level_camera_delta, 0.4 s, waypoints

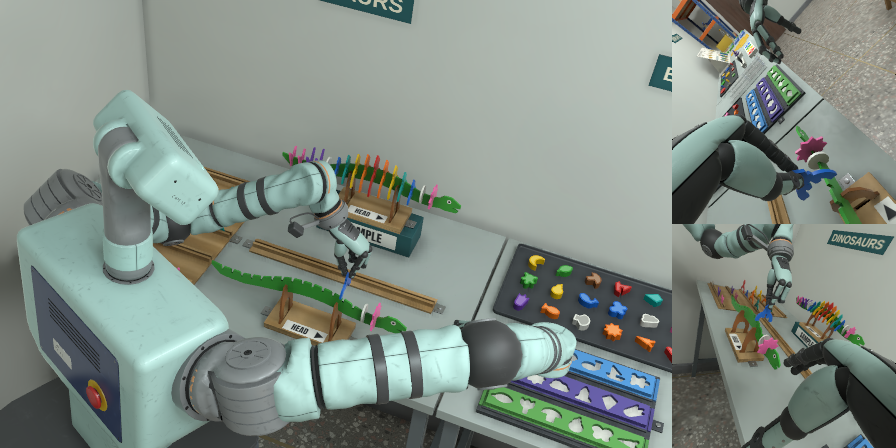R 293 1182 1042, -45 89 2, -29 -17 94, 81, tips 13 -10 103, 18 89 104, 3 90 105. L 109 1177 1242, -3 100 1, -95 -3 32, 0, tips 13 -31 105, 14 -44 106, 5 -37 56. Base. Camera 1354, 5 65 76, 100 -7 0

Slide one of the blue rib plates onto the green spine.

R499500500500500499500t500500500i500500500 L516530489500508500500t502493498i501506498m500500500 B500500500
